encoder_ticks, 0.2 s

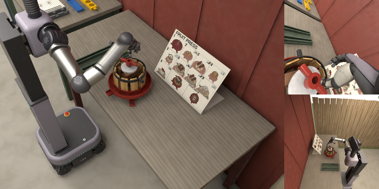R joints 147 106 51 115 -85 -76 -16, 406 -344 246, -1 1 -100, 87 49 0, 46, tips 12 10 104, 20 68 106, 5 69 105, -8 34 55. Torso joints 825. Base. Camera -226 -1277 1245, 38 52 -77, 80 -59 0
3721,3255,2631,3355,1078,1188,1871,46,12,10,104,20,68,106,5,69,105,-8,34,55,825,0,0,2048

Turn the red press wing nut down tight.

3722,3246,2626,3351,1080,1197,1874,46,12,9,104,20,68,106,5,69,105,-8,34,55,825,0,0,2048
